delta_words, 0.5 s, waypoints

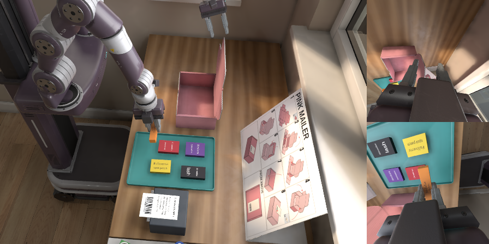R -69 922 668, 15 99 -2, -99 15 6, 20. L 169 805 1053, 33 89 -33, 93 -37 -6, 48. Base. Camera 1766, 3 80 60, 100 -4 0

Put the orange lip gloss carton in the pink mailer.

R right 97 up 12 away 160 tipaway 1 ccw 1 tipright 1 close 20 L right 0 B500500500
